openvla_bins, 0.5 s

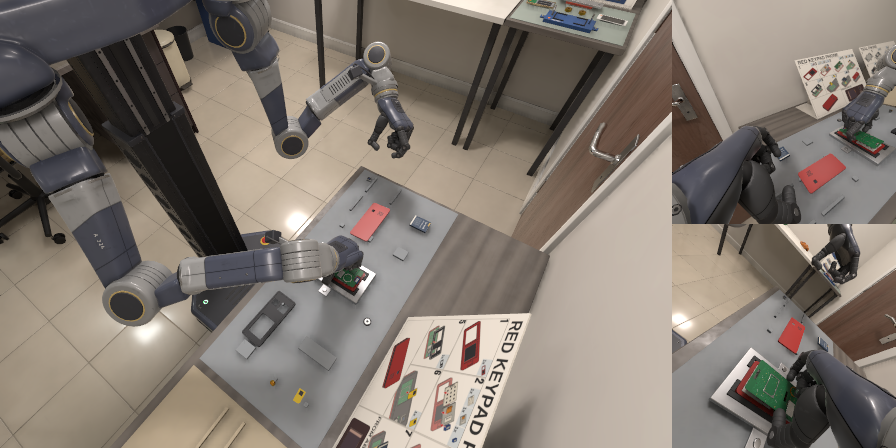R 7 105 792, 7 61 79, 57 -68 47, 26, tips 16 19 107, 16 75 108, 7 44 67, -10 41 60, -21 40 54. L 123 -173 847, -23 87 43, -67 -46 58, 27, tips 16 -18 107, 16 -76 107, 6 -43 74, -10 -41 66, -21 -40 60. Base. Camera 736, -2 -57 -82

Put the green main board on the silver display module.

128 129 130 126 129 125 29 128 128 128 128 128 128 128 128 128 128 128 128 128 128 128 128 128 128 128 128 128 73 128 128 128 128 128 128 128 128 128 128 128 128 128 128 128 128 128 128
